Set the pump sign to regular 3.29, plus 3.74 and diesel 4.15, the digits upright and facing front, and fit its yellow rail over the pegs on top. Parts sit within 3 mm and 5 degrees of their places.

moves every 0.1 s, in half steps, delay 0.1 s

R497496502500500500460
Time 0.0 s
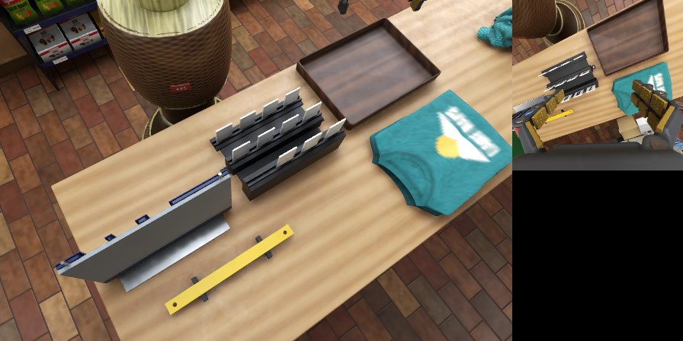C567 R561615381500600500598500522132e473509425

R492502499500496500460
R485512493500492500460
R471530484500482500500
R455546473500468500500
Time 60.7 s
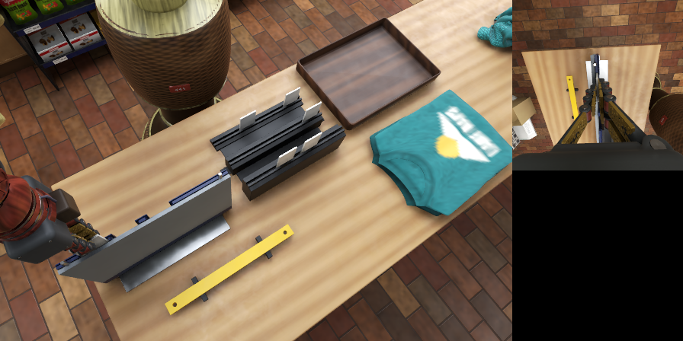C567 R435645272500600500446500584003e439532369

R500510503
hold
hold
hold
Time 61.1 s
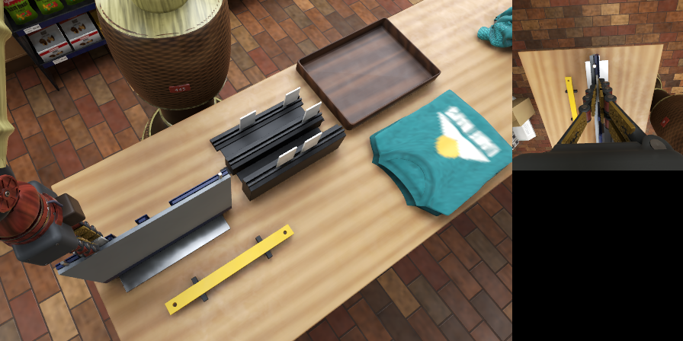C567 R435647272500600500446500584010e439532368

hold
hold
hold
hold
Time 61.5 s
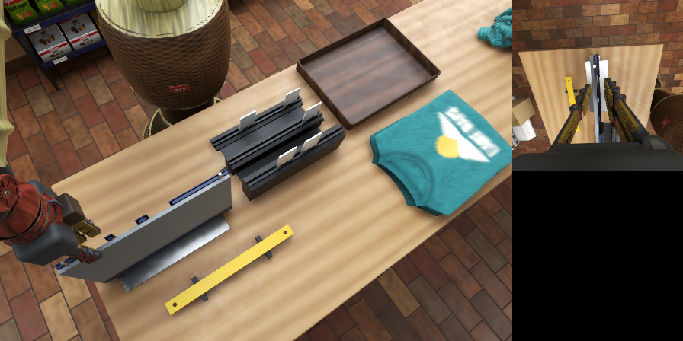C567 R435647272500600500446500584028e439532368

hold
R502484503
R505468506
R519450519
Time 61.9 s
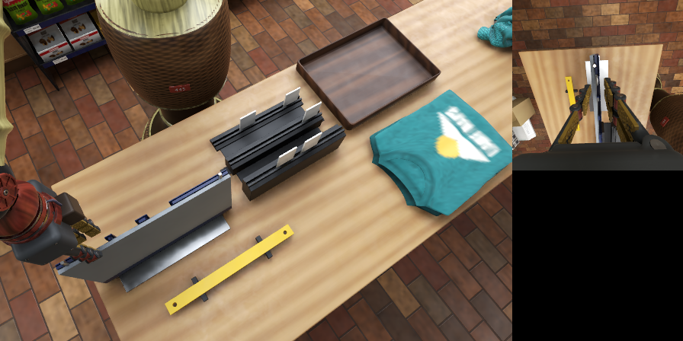C567 R435644273500600500446500584028e439531369

R536444536
R560446555
R578460572
R588474579
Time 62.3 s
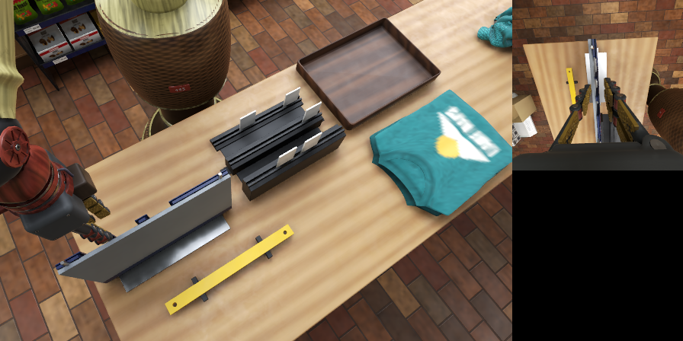C567 R446635282500600499446501584028e444523380

R590486578
R588496579
R586502581
R586504581
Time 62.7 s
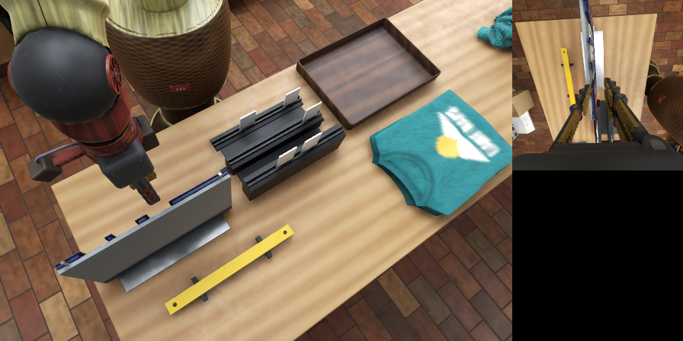C567 R464634298500600499446501584028e450517392

R586508581
R588512579
R588516579
R586518581
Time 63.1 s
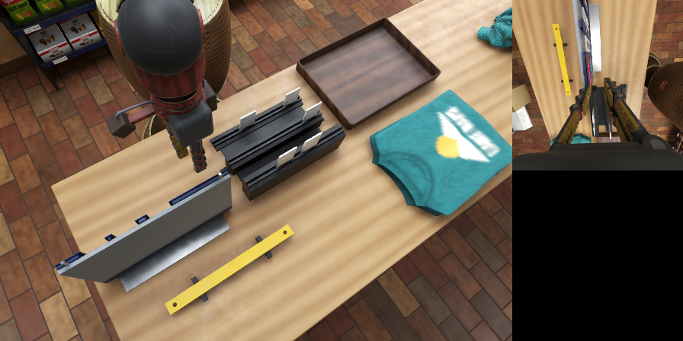C567 R482636314500600499446501584028e455514401

R584520580
R584522577
R584526577
R584528577
